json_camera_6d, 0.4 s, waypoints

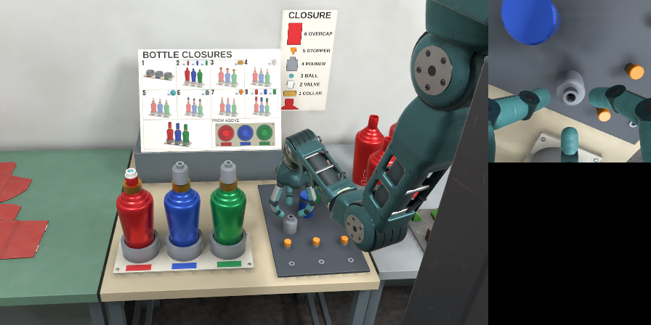R 122 121 1218, -2 84 54, 5 54 -84, 44, tips 0 -30 152, 26 15 152, -26 15 152. Base. Camera 839, 2 -84 -54
{"arm": {"position": [0.122, 0.121, 1.218], "rotation": [0.998, -0.013, 0.054, 0.053, 0.539, -0.840], "gripper": 0.044, "thumb": [0.000, -0.030, 0.152], "index": [0.026, 0.015, 0.152], "middle": [-0.026, 0.015, 0.152]}, "base": [0.000, 0.000, 0.000]}

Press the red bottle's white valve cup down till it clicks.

{"arm": {"position": [0.067, 0.058, 1.194], "rotation": [0.998, -0.014, 0.053, 0.053, 0.537, -0.842], "gripper": 0.018, "thumb": [0.000, -0.016, 0.149], "index": [0.009, 0.005, 0.147], "middle": [-0.010, 0.006, 0.147]}, "base": [0.000, 0.000, 0.000]}
